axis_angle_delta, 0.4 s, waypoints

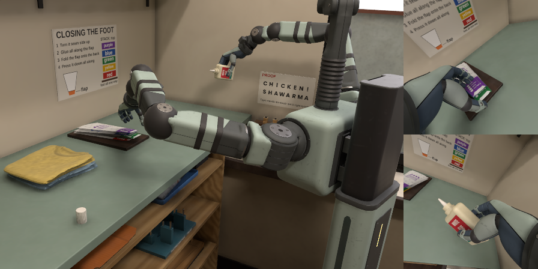R 583 -142 1034, -1 41 -91, 100 -1 -1, 23, tips 13 17 105, 18 54 106, 3 53 105, -11 52 103. L 628 257 899, 10 -40 -91, -99 -11 -6, 55, tips 13 -6 105, 17 -72 105, 3 -73 105, -11 -73 102. Base. Camera -433 990 1331, 66 -66 -35, -70 -72 4

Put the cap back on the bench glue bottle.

right position: 0.0 0.0 0.1; rotation: 0.99 -0.09 -0.12 0.1; gripper: 0.8; thumb: 0.0 1.5 -0.3; index: -0.1 -0.9 -0.3; middle: 0.1 -0.5 -0.2; ring: 0.0 -0.3 -0.1
left position: -2.7 -0.2 -1.2; rotation: 0.71 -0.01 -0.71 25.2; gripper: 4.8; thumb: 0.0 -0.5 0.0; index: 0.0 0.3 0.0; middle: 0.0 0.2 0.0; ring: 0.0 0.3 0.0
base: 0.0 0.0 0.0
